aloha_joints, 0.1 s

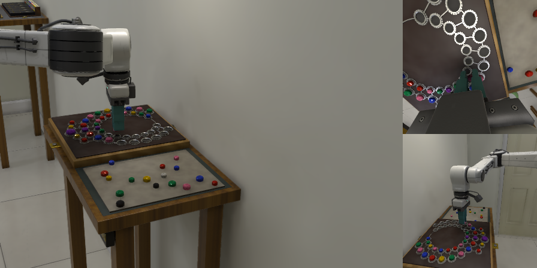R joints 61 94 -101 124 87 -79 88, 779 -62 65, 0 0 -100, -41 -91 0, 12. Torso joints 492. Base. Camera 108 -1163 600, 61 69 -40, 76 -65 4
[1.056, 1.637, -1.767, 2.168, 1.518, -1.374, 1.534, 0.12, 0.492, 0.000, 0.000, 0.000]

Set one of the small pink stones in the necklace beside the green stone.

[1.016, 1.617, -1.778, 2.197, 1.489, -1.377, 1.625, 0.00, 0.492, 0.000, 0.000, 0.000]
